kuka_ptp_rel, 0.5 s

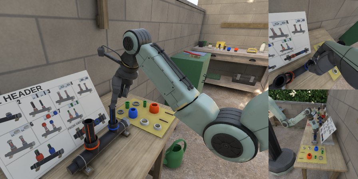R joints -5 27 101 -5 -105 51, 681 71 184, -4 41 -91, 72 -62 -31, 11, tips 19 35 149, 20 79 150, 8 52 87, -13 49 78. Torso joints 730. Base. Camera 287 359 475, 63 -65 -43, -71 -70 2

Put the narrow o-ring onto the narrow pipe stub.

PTP_REL {A1 -0.02, A2 -0.02, A3 0.06, A4 -0.01, A5 -0.03, A6 0.01}
GRIP(22.5)
SET_thumb({thumb_x -0.1, thumb_y -10.3, thumb_z 0.1})
SET_index({index_x -0.9, index_y 8.2, index_z 0.1})
SET_middle({middle_x 0.1, middle_y 0.0, middle_z 1.3})
